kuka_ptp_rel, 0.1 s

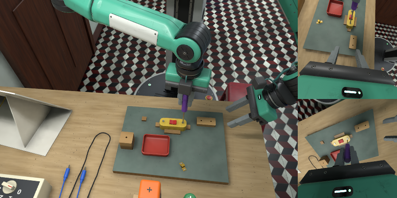R joints 83 -3 -96 77 -96 83 -101, 547 154 157, 0 0 -100, -3 100 0, 16. L joints 9 42 -7 106 -100 85 -58, 519 293 102, 14 -65 -75, -98 -21 0, 48. Torso joints 702. Camera 993 222 700, -59 -24 -77, -33 94 -4

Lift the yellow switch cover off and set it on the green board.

R: PTP_REL {A1 0.27, A2 0.11, A3 -0.27, A4 0.15, A5 0.30, A6 -0.40, A7 -12.91}
R: GRIP(0.3)
